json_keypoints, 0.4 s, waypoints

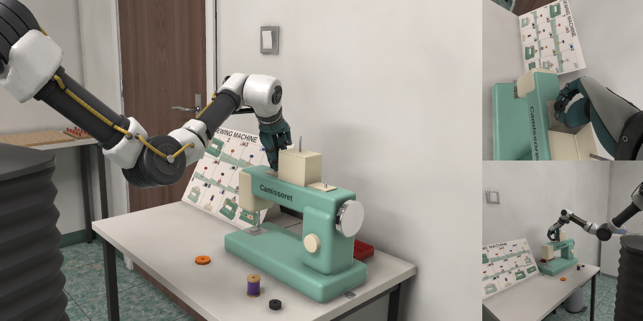R 609 -371 261, 11 -21 -97, 89 46 0, 19, tips 15 30 124, 24 64 125, 5 63 125, -10 41 57, -21 41 52. Base. Camera -429 -879 559, 84 49 -24, 51 -86 1
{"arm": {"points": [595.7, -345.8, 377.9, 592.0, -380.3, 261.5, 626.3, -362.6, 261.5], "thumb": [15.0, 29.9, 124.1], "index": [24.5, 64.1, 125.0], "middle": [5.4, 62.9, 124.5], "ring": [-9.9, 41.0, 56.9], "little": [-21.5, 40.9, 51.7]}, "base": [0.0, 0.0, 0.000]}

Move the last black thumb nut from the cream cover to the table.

{"arm": {"points": [596.0, -344.5, 380.9, 598.3, -376.3, 264.5, 620.0, -365.3, 264.5], "thumb": [18.7, 59.0, 112.3], "index": [21.5, 49.0, 120.0], "middle": [5.2, 50.3, 118.6], "ring": [-9.9, 43.2, 55.7], "little": [-21.5, 42.0, 50.5]}, "base": [0.1, 0.0, 0.001]}
